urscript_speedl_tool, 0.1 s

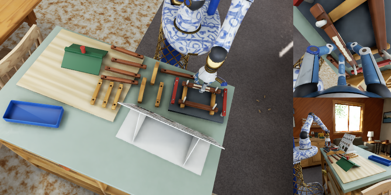R 354 962 642, 0 100 0, -95 0 -30, 26, tips 0 -23 145, 17 10 149, -18 9 146. Base. Camera 1022, 6 86 50, 100 -7 0

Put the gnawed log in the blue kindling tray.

speedl(in_tool([0.001, 0.006, -0.149, 0.00, 0.00, 0.00]), a=5)
rq_move(236)
set_thumb([0.000, 0.000, 0.000])
set_index([0.000, 0.000, 0.000])
set_middle([0.000, 0.000, 0.000])
set_base([0.000, 0.000, 0.00])
